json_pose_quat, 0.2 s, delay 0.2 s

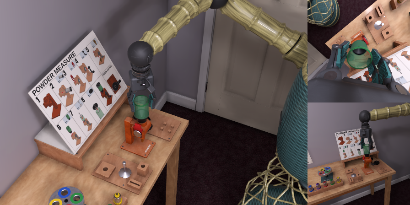R 725 152 255, 0 1 -100, 89 45 0, 61. Base. Camera 416 1183 1320, 18 -69 -70, -97 -25 0
{"arm": {"position": [0.725, 0.152, 0.255], "rotation": [0.002, -0.524, -0.852, -0.003], "gripper": 0.061}, "base": [0.000, 0.000, 0.000]}

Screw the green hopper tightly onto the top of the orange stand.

{"arm": {"position": [0.730, 0.145, 0.255], "rotation": [0.001, -0.527, -0.850, -0.001]}, "base": [0.000, 0.000, -0.001]}
